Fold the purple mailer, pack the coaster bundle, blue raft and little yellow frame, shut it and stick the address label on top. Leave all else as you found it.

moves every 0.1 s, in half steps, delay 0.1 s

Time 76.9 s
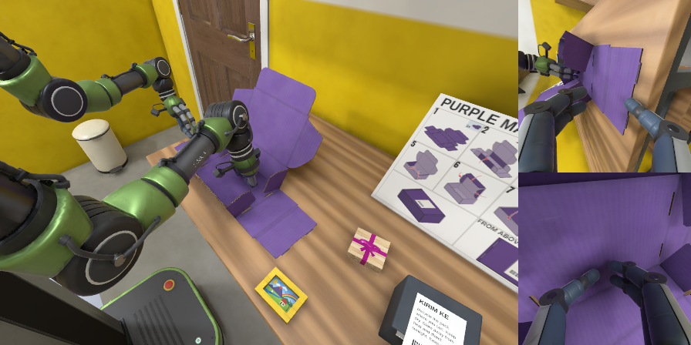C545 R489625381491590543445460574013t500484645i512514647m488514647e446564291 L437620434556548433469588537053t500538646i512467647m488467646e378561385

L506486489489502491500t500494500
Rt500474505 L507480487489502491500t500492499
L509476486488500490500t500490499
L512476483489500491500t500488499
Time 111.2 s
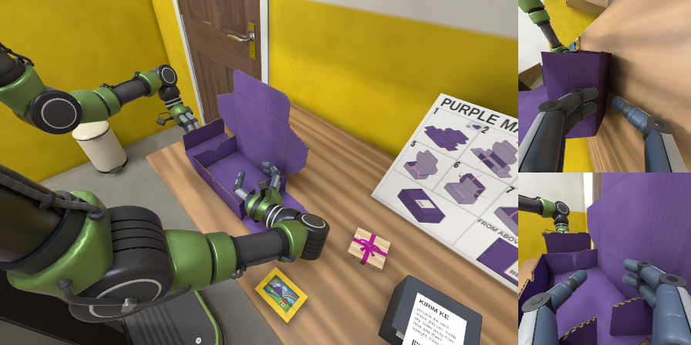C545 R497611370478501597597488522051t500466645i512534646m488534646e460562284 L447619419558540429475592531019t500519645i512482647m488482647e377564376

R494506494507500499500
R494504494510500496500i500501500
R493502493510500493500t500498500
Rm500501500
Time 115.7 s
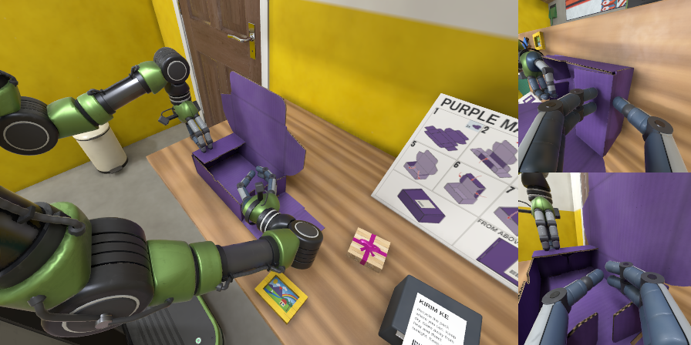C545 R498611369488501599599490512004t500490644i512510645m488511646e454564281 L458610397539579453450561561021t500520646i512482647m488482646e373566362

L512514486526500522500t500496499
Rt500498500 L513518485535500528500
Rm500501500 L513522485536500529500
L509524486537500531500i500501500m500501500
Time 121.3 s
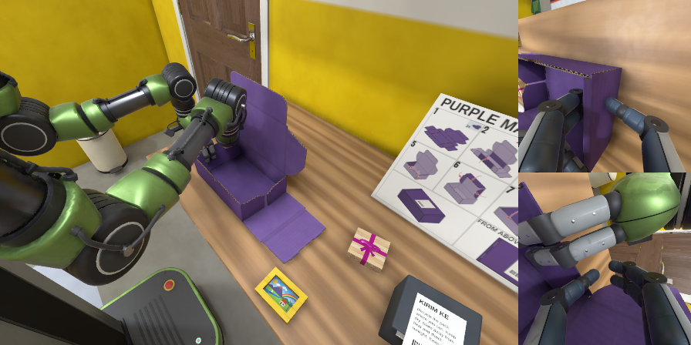C545 R470604409469553579481415550013t500484646i512514646m488515646e446563294 L459620397534585459446553566012t500509641i512480648m488480647e373566361

R499518499
R499516499
R500516497
R499516499
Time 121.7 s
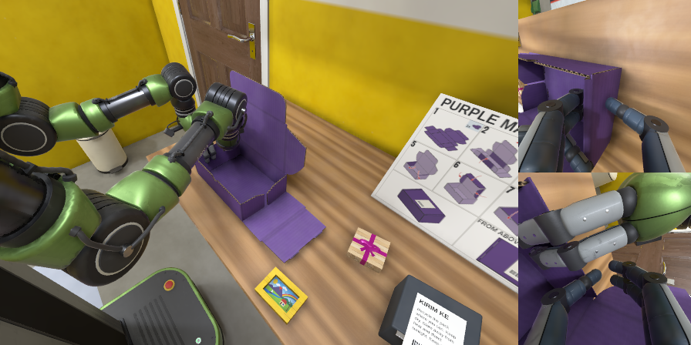C545 R470606409469553579481415550009t500488644i512514646m488515646e446563294 L459620397534585460446553566012t500509641i512480647m488480647e373566361

R499516499t500494502
R499516499
Rt500490503
Rt500488504 Lt500497500i500512496m500512496
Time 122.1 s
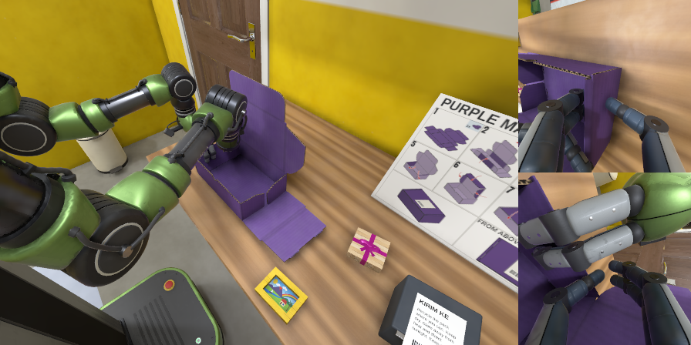C545 R470607409469553579480415550005t500492643i512514646m488515646e446563293 L458620397534585460446553566012t500509641i512480647m488480647e373566362

Rt500486505
Rt500484505
Rt500482505
Rt500481506
R500514497t500480506
R502518496t500479506
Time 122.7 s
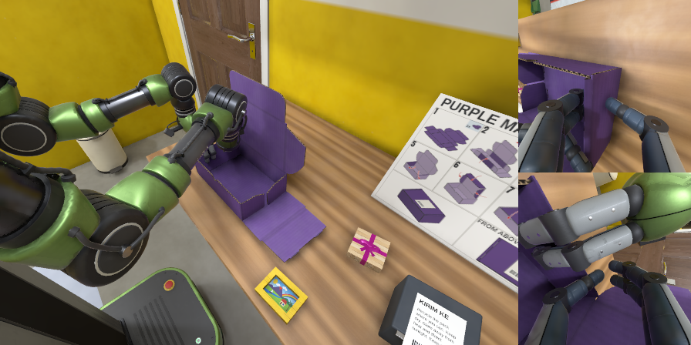C545 R470606409469553579480415550006t500491643i512514646m488515646e446563294 L459620397534585460446553566012t500509641i512480647m488480647e373566362

R503520494t500478506
R504524493t500477506
R506526492t500476506
R506528492t500474506
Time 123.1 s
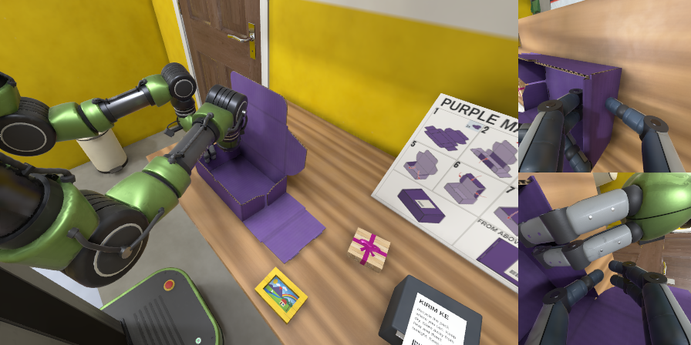C545 R470606408469553579480415549007t500490643i512514646m488515646e447563293 L459620397535585460446553566012t500509641i512480648m488480647e373566362

R506528492t500472506
Rt500470506
Rt500468506
Rt500467507
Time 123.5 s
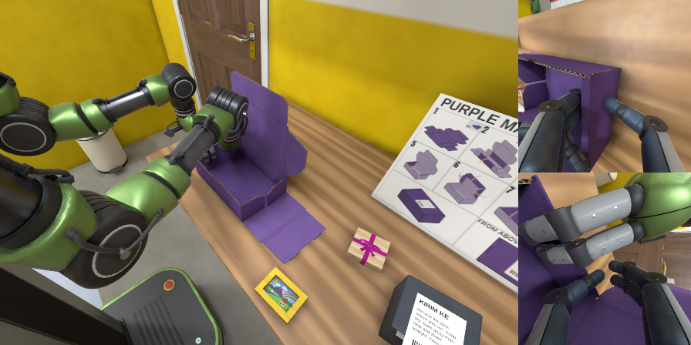C545 R470607408469553579481415549005t500492643i512514646m488515646e447563293 L458620397535585460446553566010t500508641i512481647m488481647e374566362

Rt500465507
Rt500464506
Rt500462506
R503526494t500461506 Lt500498500i500507497m500507497
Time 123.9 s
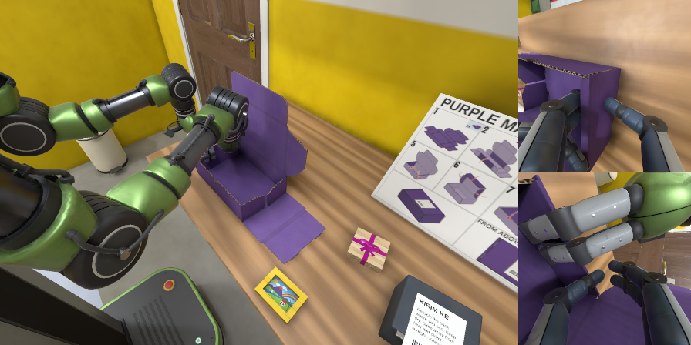C545 R471607408469553579481415549006t500491643i512514646m488515646e447563293 L458620397534585460446553566007t500508641i512484647m488484647e374566362

hold
Lm500505498
Lt500498499i500505498
hold
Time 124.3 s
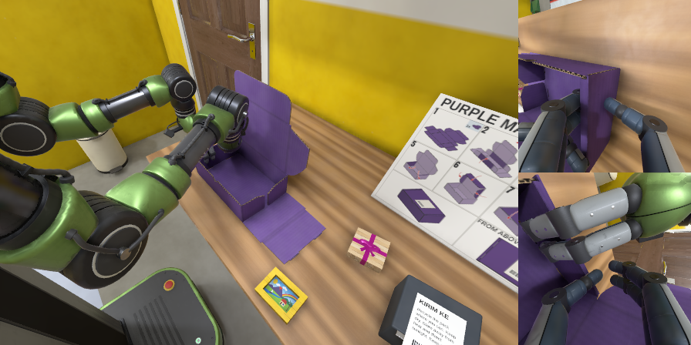C545 R471607408469553579481415549008t500489644i512514646m488515646e447563293 L458621397534585460446553566005t500507641i512485646m488485646e374566362

hold
hold
hold
Li500503499m500503499
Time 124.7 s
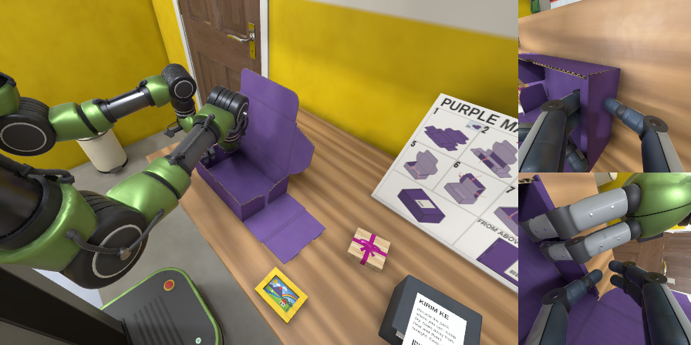C545 R471607408469553579481415549009t500489644i512514646m488515646e447563293 L458621397534585460446553566005t500507640i512485646m488485646e374566362

Lt500499500i500501500m500501500
Lt500501500i500499500m500499500
Lt500503500i500497500m500497500
Lt500504501i500496500m500496500
Lt500509502i500493500m500493500
Lt500513504i500493500m500493500
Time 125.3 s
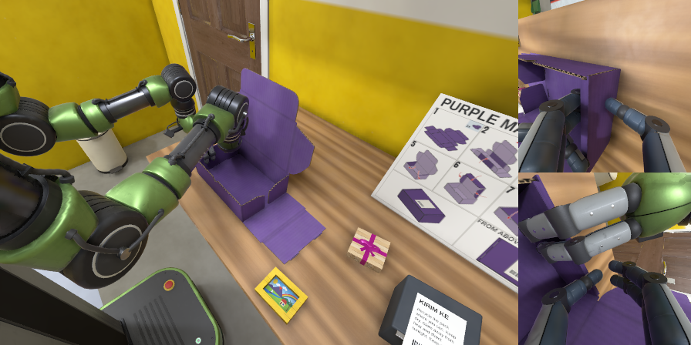C545 R471607408469553579481415549009t500489644i512514646m488515646e447563293 L458621397534585459446553565011t500510640i512482647m488482647e373566362

Lt500515504i500494499m500494499
Lt500509503i500496499m500497499
Li500500499m500501500
Lt500500501i500502500
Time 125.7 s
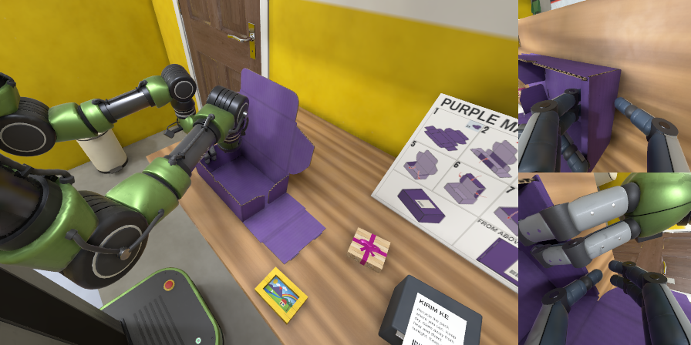C545 R471607408469553579481415549009t500489644i512514646m488515646e447563293 L458621397534585459446553565032t500524645i512475646m488475646e373566362

hold
hold
Rt500463505 Lm500502500
R500520494 Li500502500
